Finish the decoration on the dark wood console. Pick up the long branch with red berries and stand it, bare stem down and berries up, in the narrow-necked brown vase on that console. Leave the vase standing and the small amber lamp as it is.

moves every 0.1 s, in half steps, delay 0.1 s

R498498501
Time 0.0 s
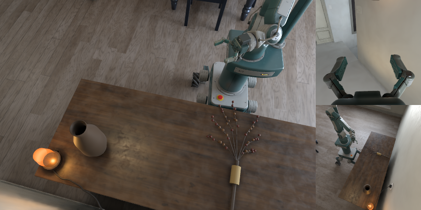C563 R553655381406507465535508407070

E500490
E500465
E500437
E500419
E500423
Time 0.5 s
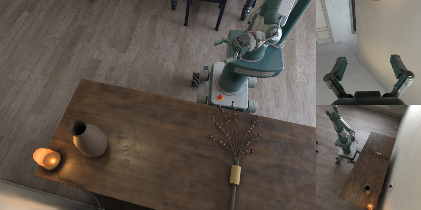C563 R553655381406507465535508407070

E500448
hold
hold
hold
hold
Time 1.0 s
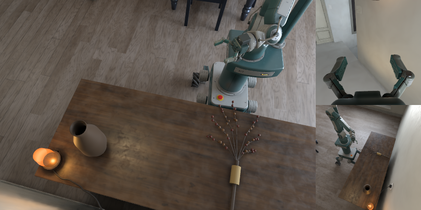C563 R553655381406507465535508407070

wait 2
R506508481504502495500
R513518461511504492500
R518530441519506488500
R521538428521506484500
R525544419524506481500
